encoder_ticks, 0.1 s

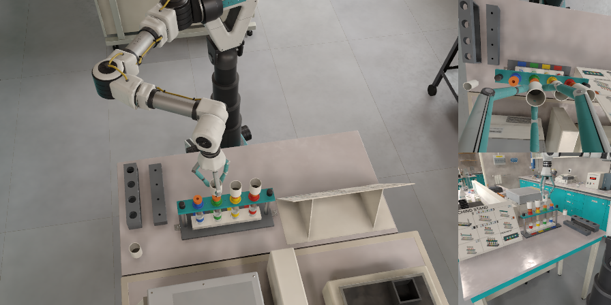R joints 97 58 -94 103 94 -89 -5, 586 -324 274, 3 4 -100, 64 77 5, 34, tips 0 -21 199, 21 13 199, -22 12 199. Torso joints 491. Base. Camera 1296 -630 1624, -50 25 -83, 44 90 1
3156,2704,979,3217,3121,1041,1989,34,0,-21,199,21,13,199,-22,12,199,491,0,0,2048

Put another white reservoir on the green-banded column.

3152,2703,978,3218,3117,1046,1991,19,0,-10,196,4,4,193,-5,3,193,491,0,0,2048
